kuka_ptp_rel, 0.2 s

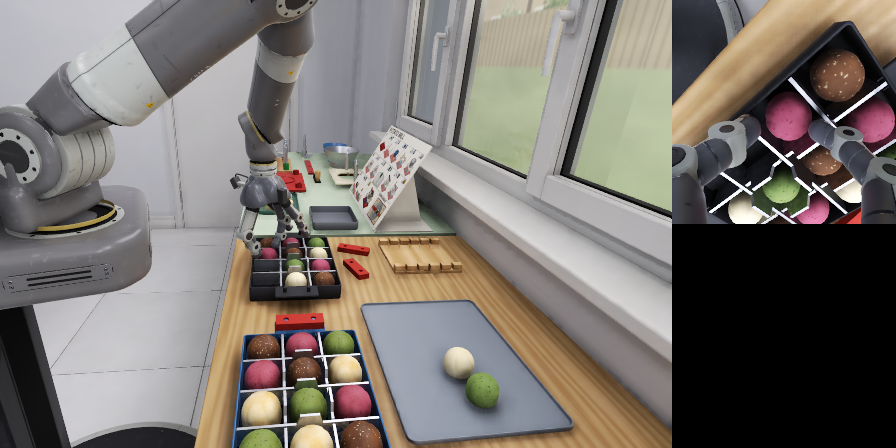R joints 32 51 70 133 -86 58 43, 408 185 59, 3 2 -100, 88 48 3, 41, tips 0 -32 176, 30 111 167, 0 32 179, -30 111 168. Torso joints 681. Base. Camera 182 -659 462, 40 84 -37, 91 -42 5

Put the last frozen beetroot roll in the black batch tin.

PTP_REL {A1 0.14, A2 -0.23, A3 0.38, A4 -0.11, A5 0.49, A6 0.23, A7 -0.41}
GRIP(44.1)
SET_thumb({thumb_x 0.0, thumb_y -0.7, thumb_z -0.2})
SET_index({index_x 0.0, index_y 4.3, index_z -3.2})
SET_ring({ring_x 0.0, ring_y 4.1, ring_z -3.1})
